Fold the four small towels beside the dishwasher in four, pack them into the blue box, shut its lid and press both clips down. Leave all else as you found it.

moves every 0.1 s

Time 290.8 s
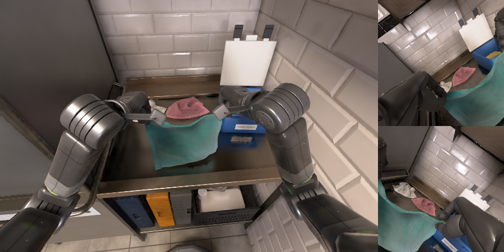C546 R525585345484594531480466592000t515539624i522551626m507548625r488547621l473549609e579612291 L470585339509594534499534406000t514462625i522449626m507451625r488453622l473451609e416607282 E494546

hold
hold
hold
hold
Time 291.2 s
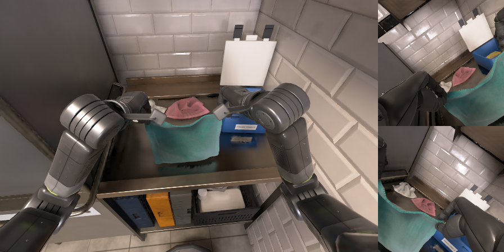C546 R525585345484594531480466592000t515539624i522551626m507548625r488547621l473549609e579612291 L470585339509594534499534406000t514462625i522449626m507451625r488453622l473451609e416607282 E494546

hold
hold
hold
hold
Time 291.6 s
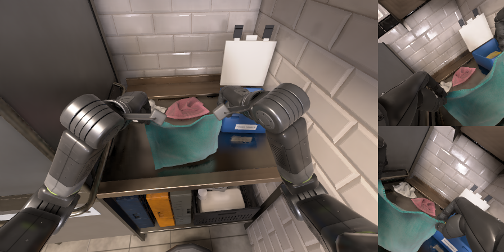C546 R525585345484594531480466592000t515539624i522551626m507548625r488547621l473549609e579612291 L470585339509594534499534406000t514462625i522449626m507451625r488453622l473451609e416607282 E494546

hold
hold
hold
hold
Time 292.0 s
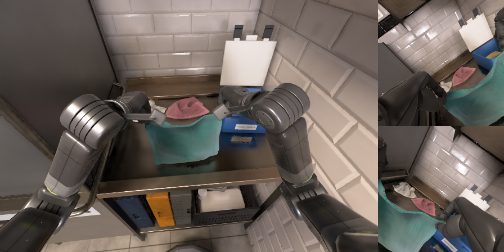C546 R525585345484594531480466592000t515539624i522551626m507548625r488547621l473549609e579612291 L470585339509594534499534406000t514462625i522449626m507451625r488453622l473451609e416607282 E494546

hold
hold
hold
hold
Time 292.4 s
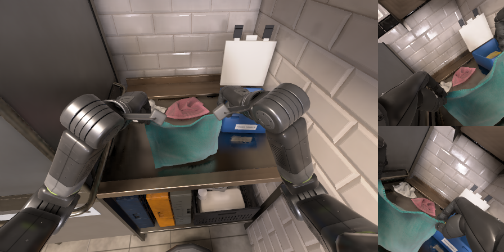C546 R525585345484594531480466592000t515539624i522551626m507548625r488547621l473549609e579612291 L470585339509594534499534406000t514462625i522449626m507451625r488453622l473451609e416607282 E494546

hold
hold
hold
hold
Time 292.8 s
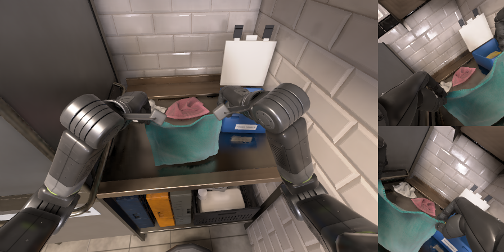C546 R525585345484594531480466592000t515539624i522551626m507548625r488547621l473549609e579612291 L470585339509594534499534406000t514462625i522449626m507451625r488453622l473451609e416607282 E494546

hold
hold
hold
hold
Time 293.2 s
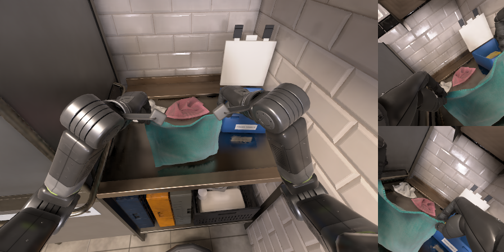C546 R525585345484594531480466592000t515539624i522551626m507548625r488547621l473549609e579612291 L470585339509594534499534406000t514462625i522449626m507451625r488453622l473451609e416607282 E494546

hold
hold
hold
Le510506499
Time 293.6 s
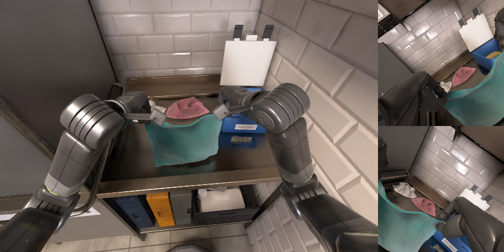C546 R525585345484594531480466592000t515539624i522551626m507548625r488547621l473549609e579612291 L470585339509594534499534406000t514462625i522449626m507451625r488453622l473451609e416607282 E494546

Le520512497
Le519511497
hold
hold
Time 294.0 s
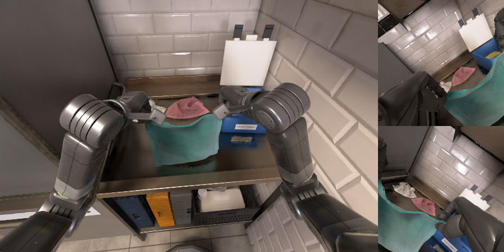C546 R525584345484594531480466592000t515539624i522551626m507548625r488547621l473549609e579612291 L470585339509594534499534406000t514462625i522449626m507451625r488453622l473451609e423611281 E494546

hold
hold
hold
hold
R500503500 L499504503
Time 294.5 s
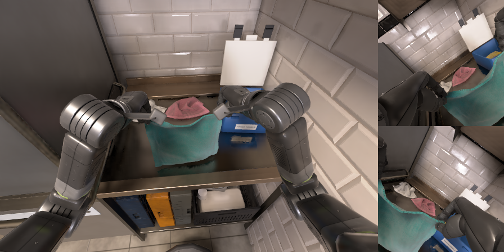C546 R525584345484594531480466592000t515539624i522551626m507548625r488547621l473549609e579612291 L470585339509594534499534406000t514462625i522449626m507451625r488453622l473451609e423611281 E494546

R500508502499500499500 L497510508499500501500
R499510507 L495513514
R498509512499500499500 L495513519499500501500
R498508517499500499500 L496511523499500501500
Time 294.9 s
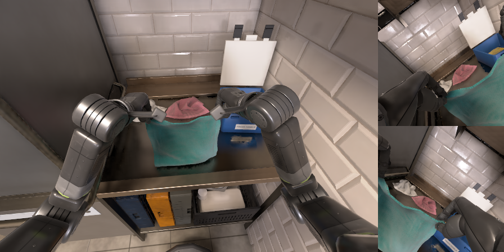C546 R525589350485595529479468592000t515539624i522551626m507548625r488547621l473549609e579613290 L468591347508595532499532405000t514462625i522449626m507451625r488453622l473451609e421612279 E494546

R498505520499500499500 L497508525499500500500
R498505521 L497508525499500500500
R498506522499500500500 L497508525
R497508523 L497509524500500500500
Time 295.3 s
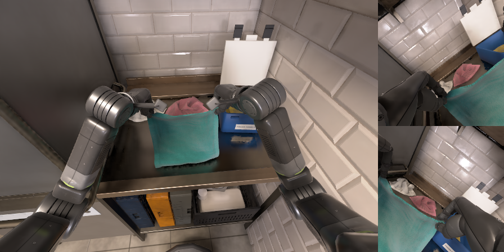C546 R524592359486595527479470593000t515539624i522551626m507548625r488547621l473549609e578612292 L466595358507595530499530405000t514462625i522449626m507451625r488453622l473451609e421611281 E494546

R497509523500500500500 L498510524499500500500
R497511523500500500500 L498512523
R498512522499500500500 L498513522
R498515521 L497515520500500500500
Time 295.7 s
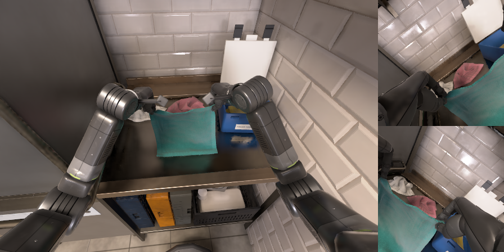C546 R523598370486596526479472593000t515539624i522551626m507548625r488547621l473549609e576611293 L465601369507596529499529404000t514462625i522449626m507451625r488453622l473451609e423610282 E494546

R497516520 L497516519
R497517519500500500500 L498517519500500500500
R498518519 L498517518
R498518519 L498517517499500500500
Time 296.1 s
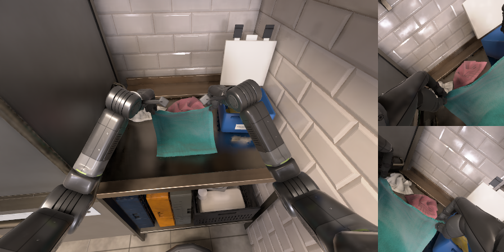C546 R522606379486596525478472594000t515539624i522551626m507548625r488547621l473549609e574612293 L464609377507596528498528404000t514462625i522449626m507451625r488453622l473451609e424610283 E494546

R498519518499501499500 L498518517
R498519518 L498518516
R498519517500500500500 L498518514500500500500e497495503
R498520516 L499518513e493492505
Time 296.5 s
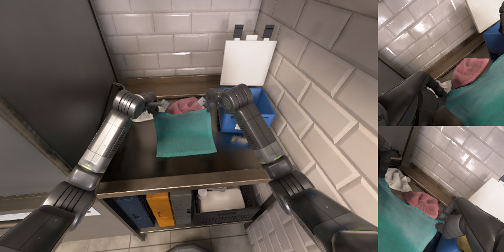C546 R521616387487596524479474594000t515539624i522551626m507548625r488547621l473549609e572612294 L464618384507596526498526404000t514462625i522449626m507451625r488453622l473451609e425609284 E494546

R498521516500500500500 L498518513500500500500e497494505
R498521516 L498519513
R498521516500500500500 L499520513
R499521516 L499521513500500500500
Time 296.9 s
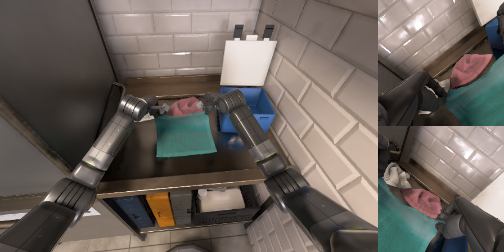C546 R520626395487596523478474594000t515539624i522551626m507548625r488547621l473549609e569611295 L463627391507596526498526403000t514462625i522449626m507451625r488453622l473451609e425607286 E494546

R499520515 L498520512
R499514511 L499514509
R499509507 L499509505
R499504503 L499504502
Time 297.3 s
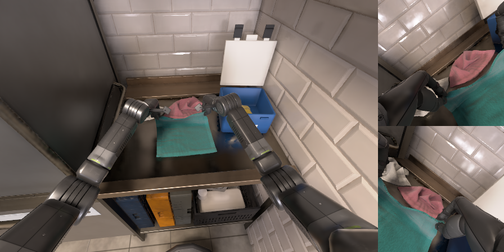C546 R520632399487596523478474594000t515539624i522551626m507548625r488547621l473549609e566610297 L463633394507596526498526403000t514462625i522449626m507451625r488453622l473451609e428607287 E494546

hold
hold
hold
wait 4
L500498499e508503499
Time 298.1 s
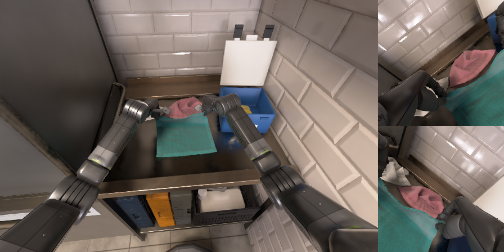C546 R520632399487596524478474594000t515539624i522551626m507548625r488547621l473549609e566610297 L462633395507596526498526403000t514462625i522449626m507451625r488453622l473451609e428607287 E494546

Le517507497
Le521509496
Le522508497
Le523507497
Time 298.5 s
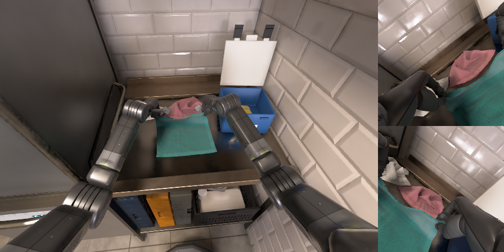C546 R520632399487596524478474594000t515539624i522551626m507548625r488547621l473549609e566610297 L463633395507596526498526403000t514462625i522449626m507451625r488453622l473451609e436610285 E494546

hold
Le507501500
hold
hold
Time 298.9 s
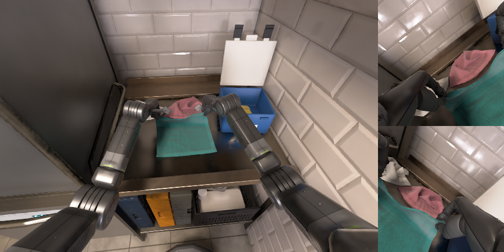C546 R520632400487596524478474594000t515539624i522551626m507548625r488547621l473549609e566610297 L463633395507596526498526403000t514462625i522449626m507451625r488453622l473451609e440612284 E494546

hold
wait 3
R501501493501500501500 L500500494502499499500
R502503487503500501500 L501502488503499499500e494511488
R503505482505501502500 L502505482505498499500e488514482
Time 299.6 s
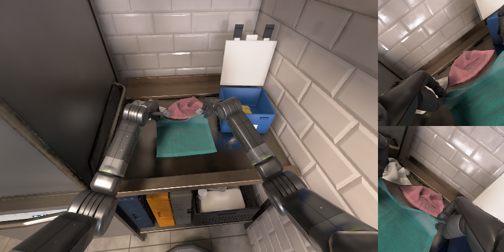C546 R520633396486595526479471593000t515539624i522551626m507548625r488547621l473549609e567612294 L463634392508595529500529404000t514462625i522449626m507451625r488453622l473451609e439614282 E494546

R503506479506501503500 L502505479506497499500e485515479
R503507478506500503500 L502506477506497498500e485515477
R503507479506500503500 L503506478506498498500e486514477
R504506479506501503500 L503505478506498499500e486512478
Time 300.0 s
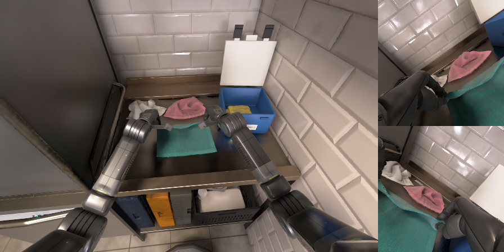C546 R522636388481592535481461590000t515539624i522551626m506548625r488547621l473549609e572620284 L464637383508592538504538408000t514462625i522449626m507451625r488453622l473451609e433621272 E494546

R504506478505501502500 L503505478506498499500e485510478
R503504477505500502500 L503504477506499499500e486509479
R503503478506500501500 L503503477506500500500e492509478
R503504477506501501500 L503503477506500500500e498511475
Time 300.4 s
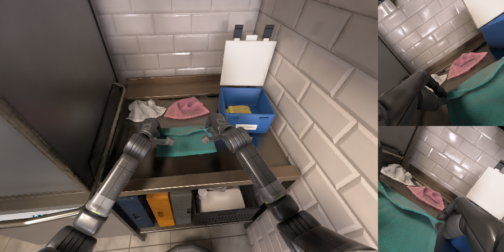C546 R523639378480588543483453587000t515539624i522551626m507548625r488547621l473549609e575626272 L466639373508588547506547412000t514462625i522448626m507451625r488453622l473451609e428625262 E494546

R503503477506501502500 L503503478506499500500e501511474
R503504478505500501500 L502504478505499500500
R503505479505500501500 L503506478505500500500
R503508479504501501500 L502508479505500500500
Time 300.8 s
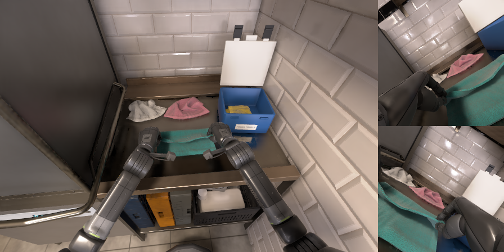C546 R525641369478584550485447583000t515539624i522551626m507548625r488547621l473549609e576630260 L467641364508584554507554416000t514462625i522448626m507451625r488453622l473451609e428630251 E494546

R502509480504501501500 L502509480504499500500e498506478
R501509481503500501500 L502510481503499500500e493503482
R501510481503500501500 L502510482503500500500e496503480
R501508486 L501508486502500500500
